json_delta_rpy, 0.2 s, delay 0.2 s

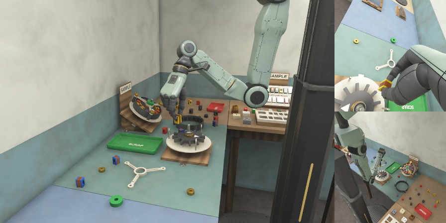R 406 154 199, -6 -16 -99, 39 91 -17, 7, tips 20 38 149, 21 75 150, 9 54 76, -13 51 67. Base. Camera 204 1029 512, 26 -91 -32, -96 -27 0

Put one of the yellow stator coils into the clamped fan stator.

{"arm": {"position": {"x": -3.6, "y": 6.9, "z": -27.0}, "rotation": {"roll": 0.2, "pitch": 0.0, "yaw": 1.6}, "grip": 0.00}}
